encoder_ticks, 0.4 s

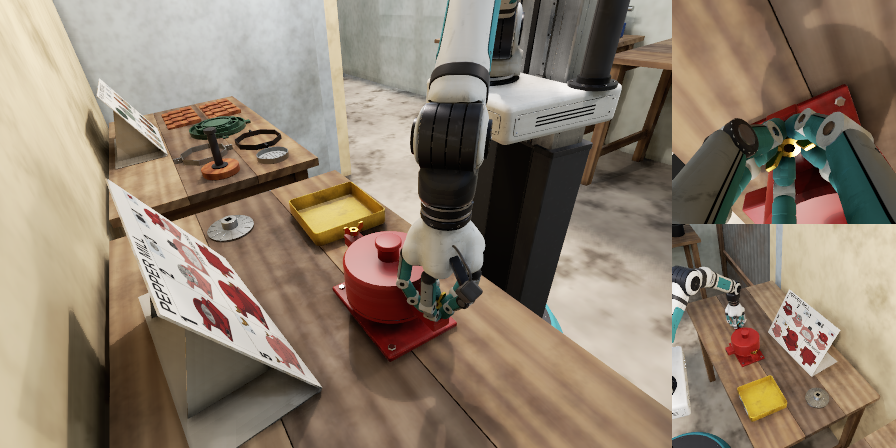R joints -50 47 84 0 49 120, 455 476 112, 0 0 -100, 35 -94 0, 18, tips 0 -9 148, 13 -3 148, 12 17 147, -12 17 147, -12 -3 148. Torso joints 718. Camera 675 816 517, -20 -82 -54, -95 30 -10
1477,2580,3002,2048,2610,3412,18,0,-9,148,13,-3,148,12,17,147,-12,17,147,-12,-3,148,718

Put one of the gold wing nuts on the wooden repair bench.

1477,2578,3003,2048,2611,3411,0,0,4,138,-10,3,134,0,1,136,0,0,136,10,3,133,718
